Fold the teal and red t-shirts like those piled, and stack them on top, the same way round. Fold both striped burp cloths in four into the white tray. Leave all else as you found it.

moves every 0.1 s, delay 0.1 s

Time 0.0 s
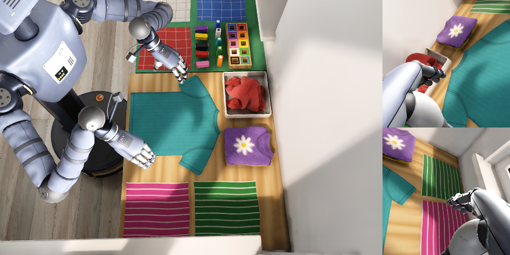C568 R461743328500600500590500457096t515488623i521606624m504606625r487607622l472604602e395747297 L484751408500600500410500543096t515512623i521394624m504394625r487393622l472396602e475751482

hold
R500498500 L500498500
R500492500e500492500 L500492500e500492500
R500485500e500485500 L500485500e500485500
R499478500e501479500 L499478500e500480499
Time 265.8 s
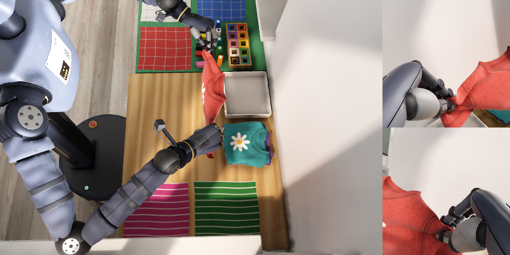C568 R522726342529580553585453525000t516539625i522553626m504551625r488547622l472548610e431708256 L520726418532580449414547520000t514457625i523448626m503449627r487453622l472451609e426723496

R474524499 L474524500
R473526499 L472525500
R474525499 L474525500
R483516499 L484516500
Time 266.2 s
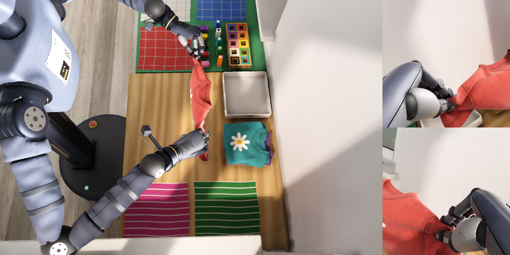C568 R511736341528580553585453526000t516539625i522553626m504551625r488547622l472548610e421710254 L508736417532580449414547520000t514457625i523448626m503449627r487453622l472451609e415727498

R494505500 L494506500
hold
hold
hold
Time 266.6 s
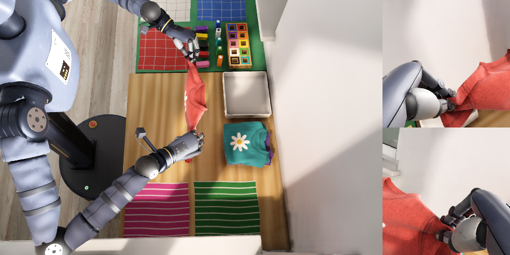C568 R508739341528580553585453526000t516539625i522553626m504551625r488547622l472548610e417711253 L506739417532580449414547520000t514457625i523448626m503449627r487453622l472451609e410728498

hold
R500499499
hold
hold
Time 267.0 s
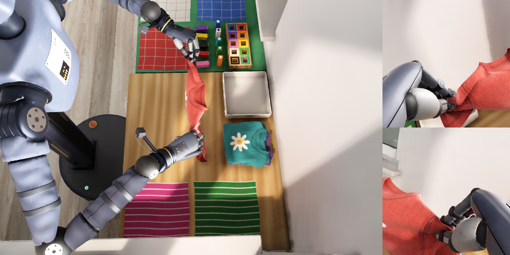C568 R508739341528580553585453526000t516539625i522553626m504551625r488547622l472548610e417711253 L506739417532580449414547520000t514457625i523448626m503449627r487453622l472451609e410728499

hold
hold
hold
hold
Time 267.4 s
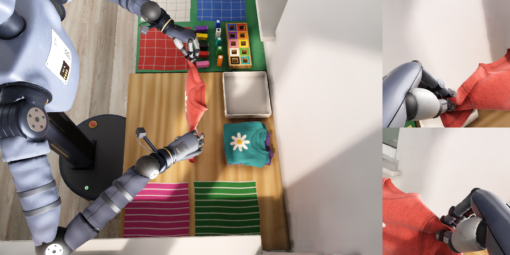C568 R508739341528580553585453526000t516539625i522553626m504551625r488547622l472548610e417711253 L506739417532580449414547520000t514457625i523448626m503449627r487453622l472451609e410728499

hold
hold
hold
hold
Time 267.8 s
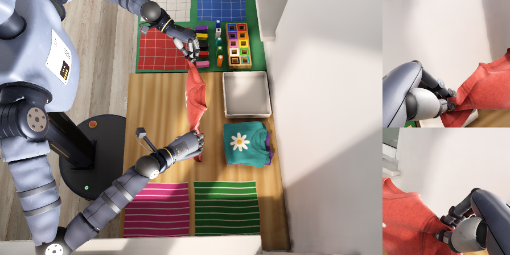C568 R508739341528580553585453526000t516539625i522553626m504551625r488547622l472548610e417711253 L506739417532580449414547520000t514457625i523448626m503449627r487453622l472451609e410728499

hold
hold
hold
hold
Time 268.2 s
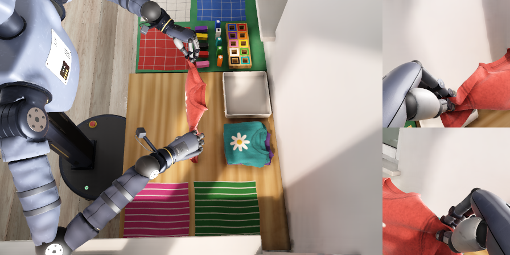C568 R508739341528580553585453526000t516539625i522553626m504551625r488547622l472548610e417711253 L506739417532580449414547520000t514457625i523448626m503449627r487453622l472451609e410728499

hold
hold
hold
hold
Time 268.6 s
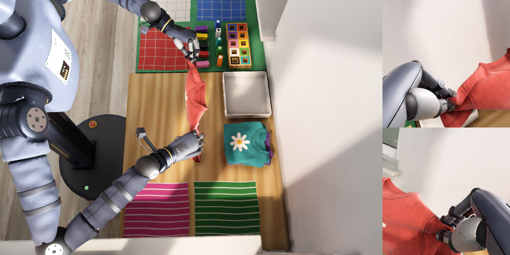C568 R508739341528580553585453526000t516539625i522553626m504551625r488547622l472548610e417711253 L506739417532580449414547520000t514457625i523448626m503449627r487453622l472451609e410728499

hold
hold
hold
hold
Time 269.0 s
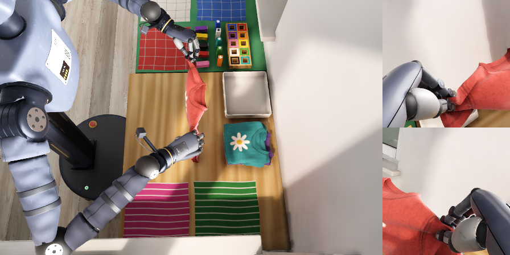C568 R508739341528580553585453526000t516539625i522553626m504551625r488547622l472548610e417711253 L506739417532580449414547520000t514457625i523448626m503449627r487453622l472451609e410728499

hold
R491506499 L492506500
R483512499 L483512500
R478515499 L478515501
R477515499 L478515501
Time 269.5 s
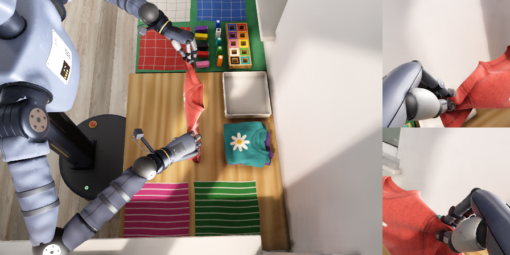C568 R505742341528580553585453526000t516539625i522553626m504551625r488547622l472548610e414712253 L503742417532580449414547520000t514457625i523448626m503449627r487453622l472451609e407729499

R478517498 L478516501
R479518499 L479518500
R478519499 L479519500
R477519499 L477520500
